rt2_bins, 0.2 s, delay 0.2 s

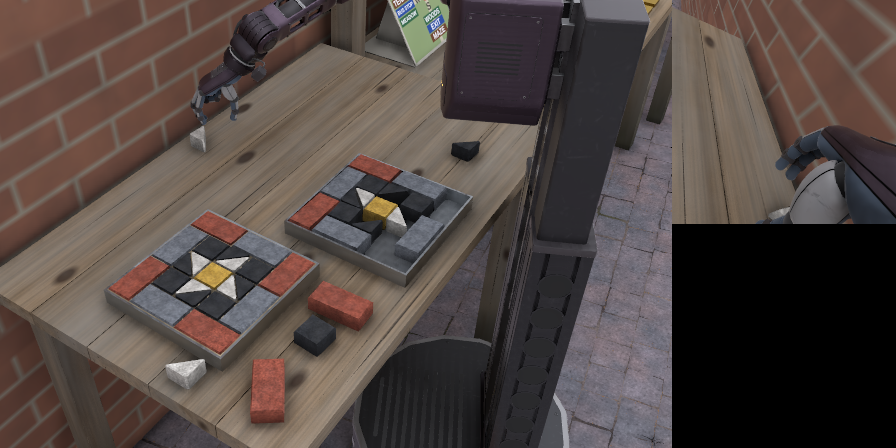R 572 -150 130, 0 0 -100, 96 27 0, 47, tips 13 9 105, 20 69 106, 5 69 105, -8 34 55, -18 33 50. Base. Camera 133 1152 1002, 11 -75 -65, -99 -15 0

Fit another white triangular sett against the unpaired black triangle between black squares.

0 147 110 111 128 128 128 120 128 121 129 129 131 129 128 132 129 128 128 130 128 128 130 128 128 128
